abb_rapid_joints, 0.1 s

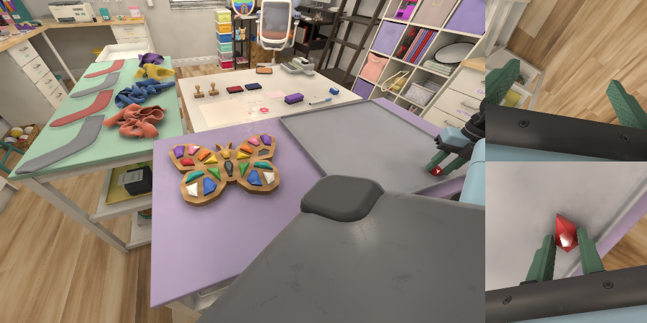R joints 107 135 -95 94 -79 73 26, 65 -731 26, 1 0 -100, -94 -34 -1, 28. L joints 15 126 40 110 128 -94 39, 414 336 286, 0 0 -100, 0 100 0, 110. Torso joints 328. Base. Head -43 46. Camera 198 -55 429, 51 -47 -72, -68 -73 0
T_ROB_R: MoveAbsJ [106.5,135.4,-94.8,94.0,-79.0,73.4,26.3], vmax, fine, tool0;
T_ROB_R: g_MoveTo 27.9;
T_ROB_L: MoveAbsJ [15.2,126.0,40.1,109.7,128.4,-93.8,39.1], vmax, fine, tool0;
T_ROB_L: g_MoveTo 110.0;
Set_torso [327.6];
Set_base [0.0,0.0,0.0];
Set_head [-42.9,45.9];

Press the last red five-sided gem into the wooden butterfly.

T_ROB_R: MoveAbsJ [106.5,135.4,-94.6,94.0,-78.9,73.5,26.3], vmax, fine, tool0;
T_ROB_R: g_MoveTo 19.5;
Set_base [-0.1,-0.2,0.0];
Set_head [-42.8,45.8];
